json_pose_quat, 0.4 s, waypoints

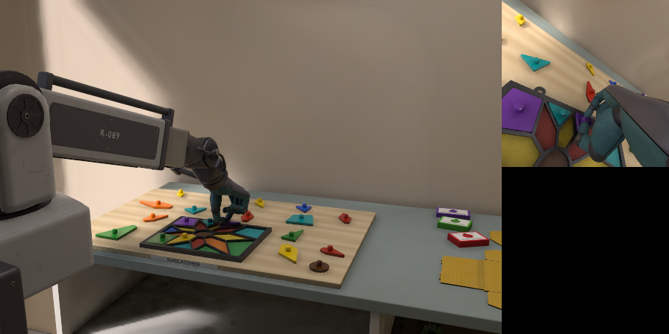R 677 21 26, 0 0 -100, 99 -11 0, 0, tips 18 35 104, 20 58 104, 7 33 75, -8 29 69, -17 30 61. Base. Camera -396 -684 489, 83 49 -24, 51 -86 0
{"arm": {"position": [0.677, 0.021, 0.026], "rotation": [0.000, 0.743, 0.669, 0.000], "gripper": 0.000, "thumb": [0.018, 0.035, 0.104], "index": [0.020, 0.058, 0.104], "middle": [0.007, 0.033, 0.075], "ring": [-0.008, 0.029, 0.069], "little": [-0.017, 0.030, 0.061]}, "base": [0.000, 0.000, 0.000]}

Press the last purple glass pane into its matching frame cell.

{"arm": {"position": [0.676, 0.020, 0.014], "thumb": [0.018, 0.036, 0.102], "index": [0.019, 0.056, 0.102], "middle": [0.007, 0.033, 0.076], "ring": [-0.008, 0.029, 0.068], "little": [-0.016, 0.031, 0.062]}}
